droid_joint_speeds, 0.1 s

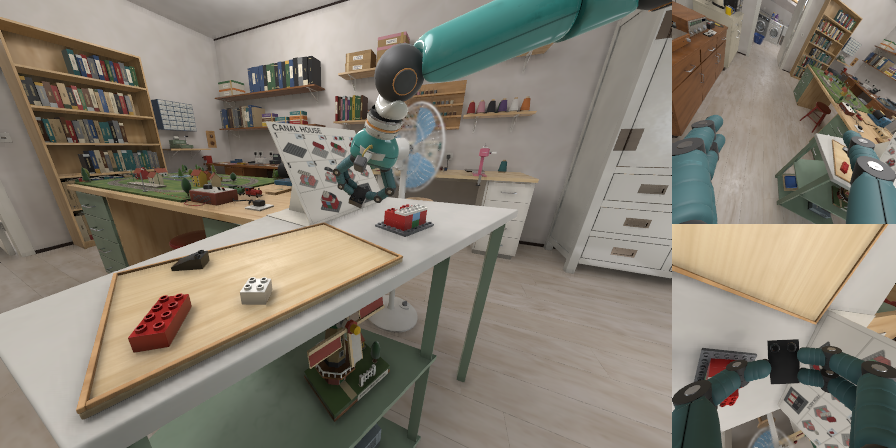R joints 57 106 -48 123 65 -59 28, 480 -454 101, 46 -22 -86, 84 42 34, 25, tips 0 -21 130, 12 21 131, -12 21 131. L joints 1 62 131 144 -54 115 -34, 155 417 380, 93 1 -37, 15 -92 37, 126, tips 0 75 145, 12 -74 147, -12 -74 147. Torso joints 426. Base. Head -45 19. Camera 168 -66 202, 67 -67 -32, -71 -71 0

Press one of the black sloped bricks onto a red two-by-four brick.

[-0.02, 0.09, -0.05, -0.94, 1.51, 0.03, -0.96, 0.92, 0.000, 0.000, 0.000, 0.000, 0.000, 0.000, 0.000, 0.000, 0.000, 0.00, 0.00, 0.00, 0.00, 0.00, 0.00, 0.00, 0.00, 0.000, 0.000, 0.000, 0.000, 0.000, 0.000, 0.000, 0.000, 0.000, 0.000, 0.000, 0.000, 0.00, 0.00, 0.00]
